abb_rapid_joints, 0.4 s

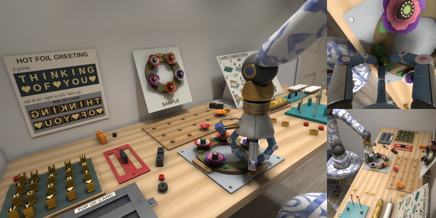R joints 44 -10 54 140 11 46 56, 315 62 24, 0 0 -100, 59 -81 0, 28, tips 0 -19 133, 25 14 133, -15 9 132. Torso joints 427. Base. Camera 54 457 344, 83 -45 -32, -50 -86 -9
MoveAbsJ [43.7,-9.7,53.5,139.9,11.1,46.1,55.6], vmax, fine, tool0;
g_MoveTo 27.8;
Set_thumb [0.0,-19.4,132.6];
Set_index [25.2,13.8,133.3];
Set_middle [-15.2,8.8,132.1];
Set_torso [426.7];
Set_base [0.0,0.0,0.0];

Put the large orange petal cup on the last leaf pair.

MoveAbsJ [43.6,-10.1,53.2,139.8,11.4,46.5,55.3], vmax, fine, tool0;
g_MoveTo 38.0;
Set_thumb [0.0,-25.5,133.3];
Set_index [26.2,15.7,132.6];
Set_middle [-22.2,12.8,132.3];
Set_base [0.1,0.0,0.0];
